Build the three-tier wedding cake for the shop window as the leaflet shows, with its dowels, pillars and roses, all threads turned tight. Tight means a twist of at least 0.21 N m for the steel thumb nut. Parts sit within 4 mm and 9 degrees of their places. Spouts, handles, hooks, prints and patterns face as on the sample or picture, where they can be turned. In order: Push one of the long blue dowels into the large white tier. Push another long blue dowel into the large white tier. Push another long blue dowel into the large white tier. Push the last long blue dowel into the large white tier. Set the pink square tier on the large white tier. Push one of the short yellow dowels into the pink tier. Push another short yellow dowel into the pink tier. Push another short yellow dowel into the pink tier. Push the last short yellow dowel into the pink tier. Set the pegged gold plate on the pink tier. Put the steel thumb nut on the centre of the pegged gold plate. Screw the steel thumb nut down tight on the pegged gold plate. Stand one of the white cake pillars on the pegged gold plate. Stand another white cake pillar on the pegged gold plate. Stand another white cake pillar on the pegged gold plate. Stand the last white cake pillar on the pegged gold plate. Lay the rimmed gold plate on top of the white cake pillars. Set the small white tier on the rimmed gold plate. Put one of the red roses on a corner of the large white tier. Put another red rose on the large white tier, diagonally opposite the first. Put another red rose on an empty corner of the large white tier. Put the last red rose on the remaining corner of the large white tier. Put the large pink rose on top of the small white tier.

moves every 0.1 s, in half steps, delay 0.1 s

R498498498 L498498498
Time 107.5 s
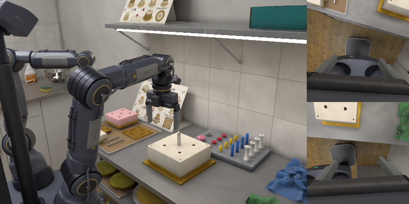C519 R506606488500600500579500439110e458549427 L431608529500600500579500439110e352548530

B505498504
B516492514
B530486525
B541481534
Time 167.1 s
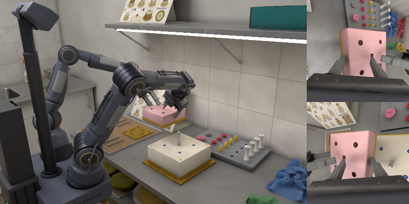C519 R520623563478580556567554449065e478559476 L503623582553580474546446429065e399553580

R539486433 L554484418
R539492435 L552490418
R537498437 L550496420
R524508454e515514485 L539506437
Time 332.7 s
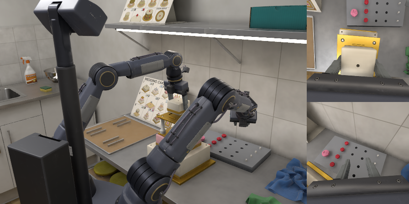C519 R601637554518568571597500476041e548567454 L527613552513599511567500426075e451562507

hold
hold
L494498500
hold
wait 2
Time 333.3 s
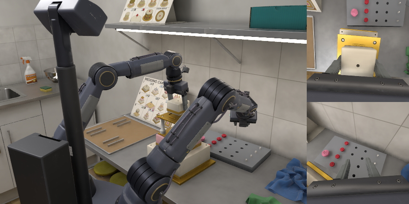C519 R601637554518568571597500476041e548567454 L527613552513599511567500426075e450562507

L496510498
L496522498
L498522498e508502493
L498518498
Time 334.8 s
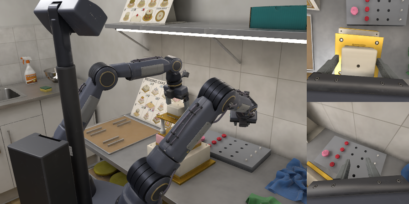C519 R601637554518568571597500476041e548567454 L527618552513599511567500426100e451561506

L498498498
R496502506 L498488498
R494508521 L498472498
R491518543 L496452500
R489532567 L496438500
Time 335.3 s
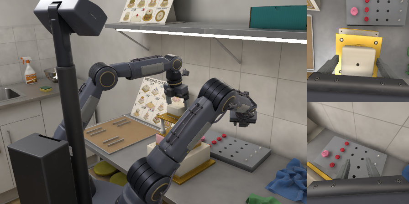C519 R601639557518568571597500476041e549569458 L527614552513599511567500426100e451562506

R488540581e504542576 L487434511502502498500
R487542583e500546580 L470442530504506496500
R485540583e502552580 L450456552506508494500
R487542583e500558576 L435478567507508491500
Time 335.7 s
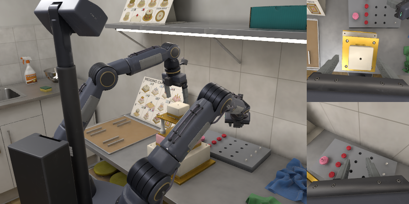C519 R599648575517568571597500476041e549579474 L523601557515598513565500424100e447560509

R489544583e496566577 L428500576509508489500
R488546581e492572575 L426512576509508489500
R488550579500498500500e488582575 L426520578509510489500
R488552577 L428526578509510489500
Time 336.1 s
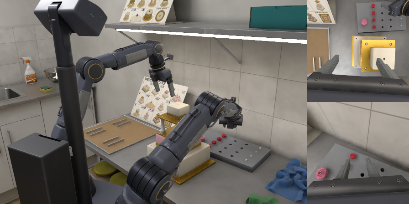C519 R597660595517569571597500477041e547594490 L506602575525595518559500419100e433554513

R491548563 L428530578509510487500
R493538539 L430532576509510487500
R495522516 L431532572509512487500
L433534569507512487500
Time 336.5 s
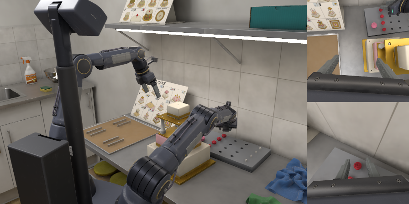C519 R596668605517569571597500477041e545607499 L493609590534592521553500415100e420553518

L434538573507510487500
L435538571507510487500
L435540569509510487500
L435542569507510485500
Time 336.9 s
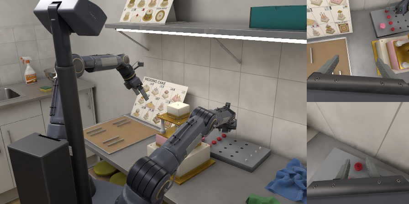C519 R596669605517568571597500477041e545608499 L479617606544587523546500411100e412556527

L435544569507510487500
L437546567507510487500
L439548565505510488500
L437552565505508490500
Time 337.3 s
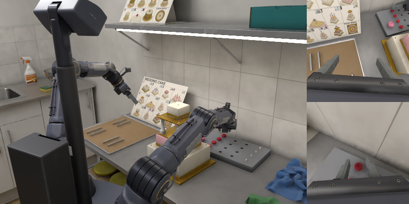C519 R595669605517568571597500477041e545607499 L465627622554581523539500408100e405563538

L450548554505506492500e488544549
L465540535504504494500
L481524516502502496500
R500498496 L492508505
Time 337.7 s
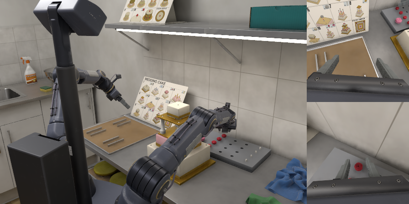C519 R595669605517568571597500477041e545607499 L456637632560577522535500406100e402570545

hold
hold
hold
hold
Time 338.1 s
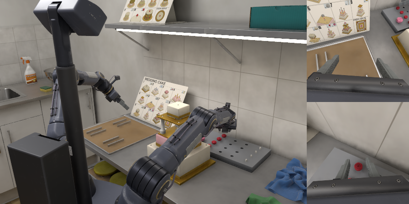C519 R595669605517568571597500477041e545607499 L455638633560576523535500406100e402571546

hold
L502498496
hold
L502498496
hold
L500498498
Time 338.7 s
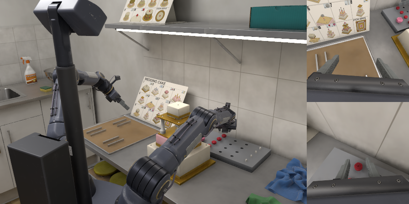C519 R595669605517568571597500477041e545608499 L456638632560576523535500406100e402570545

R500500498
R498508498
R498518498
R498530498
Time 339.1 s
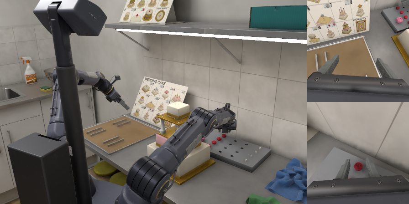C519 R595671605517568571597500477041e545609499 L456638632560576523535500406100e402570546

R500534498
R500526496
R500518496
hold
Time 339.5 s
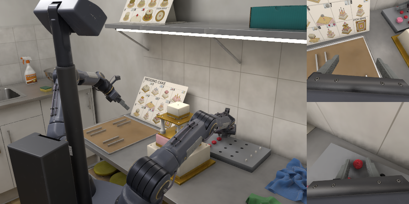C519 R595678605517569571597500477041e546613500 L456638632560576523535500406100e402570546

hold
R498498498
hold
hold
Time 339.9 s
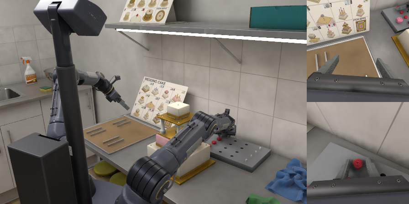C519 R595678606517568571597500477041e546613500 L456638632560576523535500406100e402570546

hold
R500498496502500500477
hold
hold
hold
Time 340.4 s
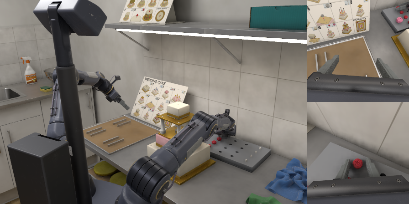C519 R595678605517568572597500477026e546613500 L456638632560576523535500406100e402570546

hold
hold
R498488498
R498470498
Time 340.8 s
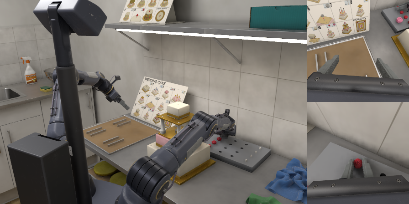C519 R595677605517568572597500477022e546612500 L456638632560576523535500406100e402570546

R498452494500498498500
R493442489500492498500
R484432477500484500500
R473426462498472502500
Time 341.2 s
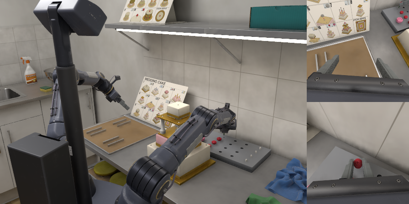C519 R593663602511568573599500486022e547603496 L456638632560576523535500406100e402570546

R468426450500464500500
R464434445500462500500
R459444441500462502500
R457454439500462502500
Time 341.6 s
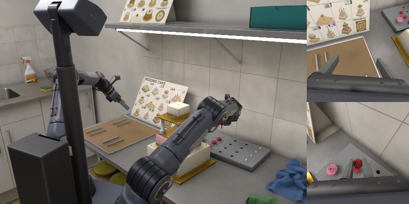C519 R586651592493568573600500510022e552591483 L456638632560576523535500406100e402570546

R457464437500462500500
R455468433500462500500
R454474431500462500500
R454482429498462500500
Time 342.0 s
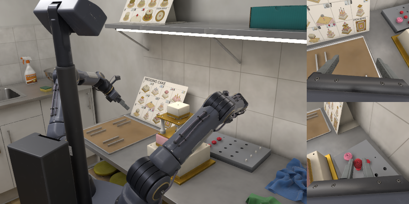C519 R575643577471568567592499540022e555584472 L456638632560576523535500406100e402571546

R454488429498462500500
R454492425500462502500
R452498422500462502500
R450506420500460500500
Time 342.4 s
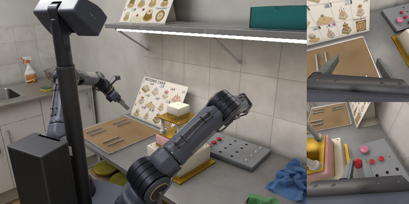C519 R567642563456568558579500561022e557580462 L456638632560576523535500406100e402571546

R452516424500462500500
R459526433498470500500
R472532456498476500500
R491530489500482500500
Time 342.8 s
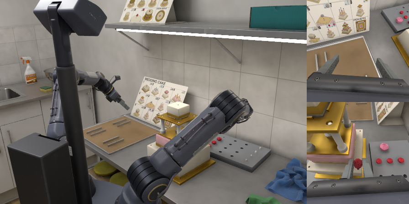C519 R558648549442568545561500579022e558579457 L456638632560576523535500406100e402571546

R503520508500490500500
R500508506
R500500498500500500500
R500498496
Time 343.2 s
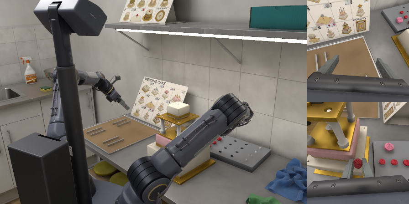C519 R558650550441568543559500581022e560582459 L456638632560576523535500406100e402571546

hold
R500504500
R502516498
R502522496
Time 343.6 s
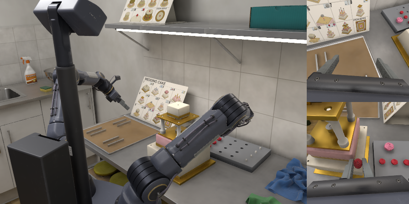C519 R559652550441568543559500581022e560583460 L456638632560576523535500406100e402571546

R500522496
R498522498
R500522498
R500520498
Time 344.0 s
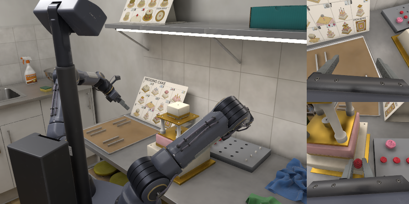C519 R559657550441568543559500581022e561585460 L456638632560576523535500406100e402571546

R500520498
R500516498
hold
R502502498500500500500
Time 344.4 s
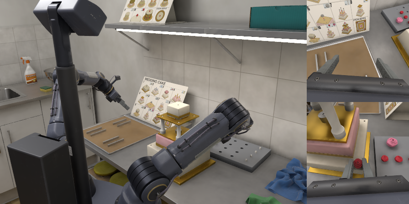C519 R559660550441568543559500581022e562587461 L456638632560576523535500406100e402571546

hold
hold
R500500498500500500520
hold
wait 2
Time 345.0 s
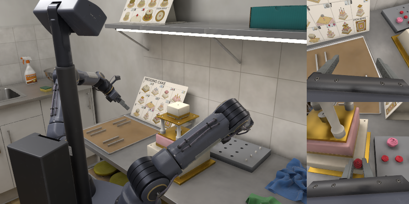C519 R559660550440568543559500581033e562587461 L456638632560576523535500406100e402571546

hold
hold
R500490498
R500472498
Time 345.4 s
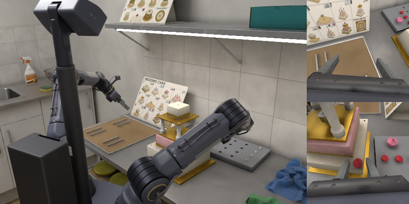C519 R559658550440568543559500581042e562587461 L456638632560576523535500406100e402571546

R506464494500502498500
R517470487500506498500
R541480485498516498500
R569488486498526498500
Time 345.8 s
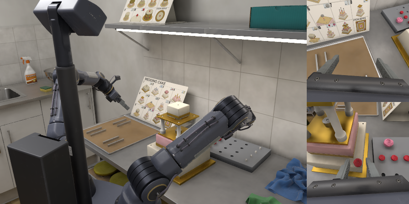C519 R564653548444569546563500577042e561583458 L456638632560576523535500406100e402571546

R581498506498532498500
R571510537498534496500
R553522562496536496500
R536526573496538496500
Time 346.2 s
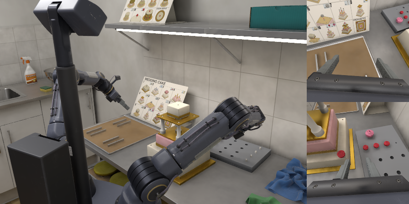C519 R579655555458571556581501559042e562586461 L456638632560576523535500406100e402571546

R526528576496538496500
R518526575498536496500
R514526581498538496500
R510526581496538498500
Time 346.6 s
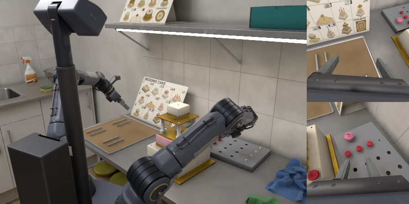C519 R584661572476574564594500535042e559590472 L456638632560576523535500406100e402570546

R507526586496538498500
R507528588496538498500
R504524580496532498500
R501518564496522498500
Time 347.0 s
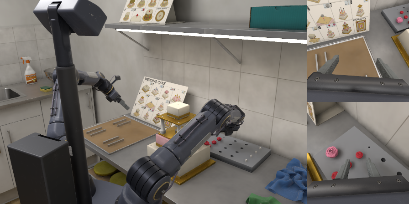C519 R586668590494576565600501509042e552598488 L456638632560576523535500406100e402570546

R499508538498514498500
R497502514
hold
hold
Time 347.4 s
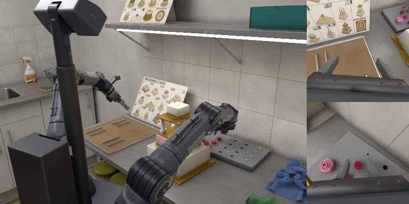C519 R586669596499577564600500502042e549601493 L456638632560576523535500406100e402570546

hold
R498508498
R498520498
R498530498
R498534498
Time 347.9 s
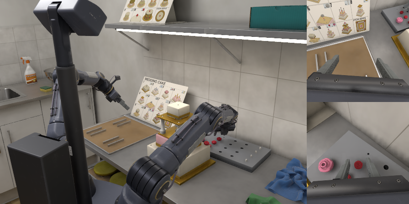C519 R586673596498577564600500502042e549603493 L456638632560576523535500406100e402570546

R498528498
R500518498
R500508498
hold
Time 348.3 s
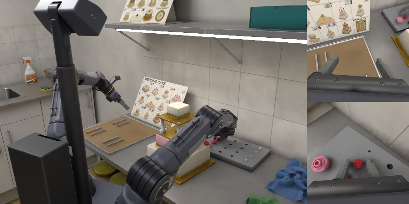C519 R586678596498577564600500502042e550606494 L456638632560576523535500406100e402570546

hold
R498498498502500500477
hold
R500498496500500500500
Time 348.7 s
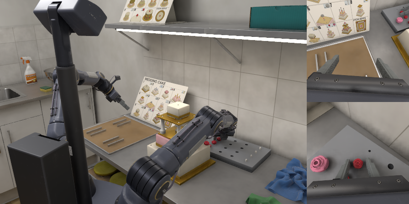C519 R586678596498576565600500502039e550605494 L456638632560576523535500406100e402570546

hold
hold
hold
R498494498
R498480498500500500496
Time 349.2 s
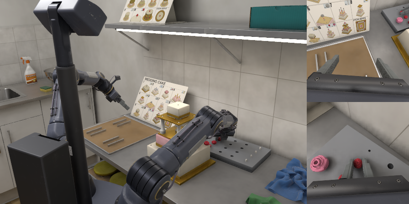C519 R586678596498577564600500502022e550605494 L456638632560576523535500406100e402570546

R498460498
R496438496500502500500
R491420493500506500500
R481406487500510500500
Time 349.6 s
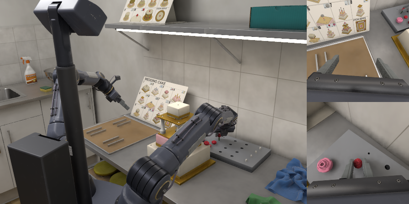C519 R585668596499577564600500501022e548597492 L456638632560576523535500406100e402570546

R471398486500512500500e459420485
R467398483500514500500
R462398481500516500500
R460402477500516500500
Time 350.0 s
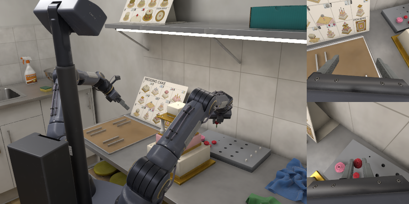C519 R579646593506576564600500491022e538579487 L456638632560576523535500406100e402570546

R456404477500516500500
R452406476498516500500
R448410474498518500500
R444412472500518500500
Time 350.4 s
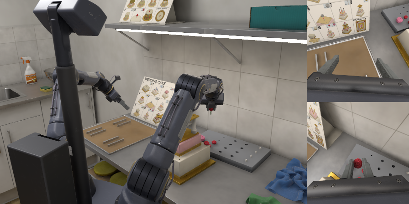C519 R569626588514577563598500479022e526565480 L456638632560576523535500406100e402570546

R437414469500518500500
R435420467500520500500
R431428465500520500500
R425432464500520500500
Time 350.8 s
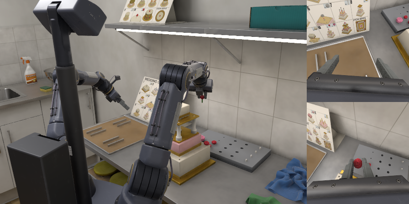C519 R556608582523576560594500465022e512555472 L456638632560576523535500406100e402570546

R423440460498520500500
R414450457500520500500
R410462455500520500500
R406478453500520502500
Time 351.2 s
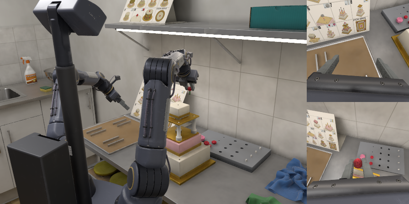C519 R536595572533576556587500450022e500549462 L456638632560576523535500406100e402571546

R404492453500520502500
R408512455498520500500
R410528455498520500500e440498475
R412544455500518500500
